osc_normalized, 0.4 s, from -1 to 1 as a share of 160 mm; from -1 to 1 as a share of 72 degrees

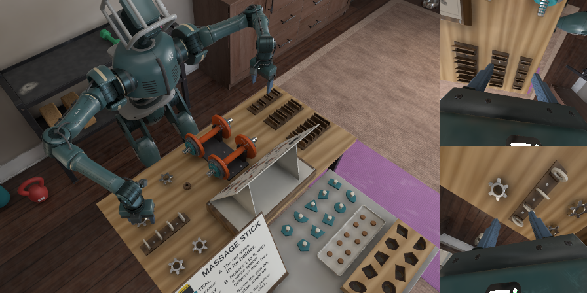R 505 -403 126, -2 0 -100, 65 76 -1, 60. L 392 331 250, 0 0 -100, -100 0 0, 80. Base. Camera 1085 -508 1216, -46 39 -79, 67 74 -3

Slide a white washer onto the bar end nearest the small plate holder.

[0.106, -0.060, -0.110, -0.011, -0.005, -0.442, -0.10, 0.000, 0.000, 0.000, 0.000, 0.000, 0.000, -0.45, 0.000, 0.000, 0.000]
